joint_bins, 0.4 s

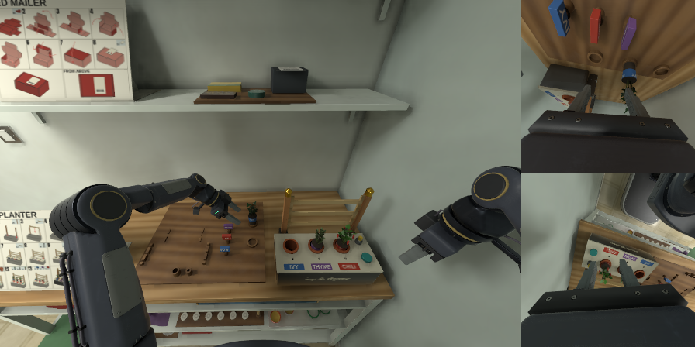R joints 13 -21 -3 105 -14 84 -42, 274 -358 332, 15 7 -99, -43 90 0, 41. L joints 8 43 11 80 15 57 -92, 554 92 143, 1 -65 -76, 99 9 -6, 63. Torso joints 550. Base. Camera 59 -1 720, 81 -1 -59, -1 -100 0

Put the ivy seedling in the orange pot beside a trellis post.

128 127 128 128 128 128 128 96 131 161 136 77 127 150 112 145 128 128 128 128
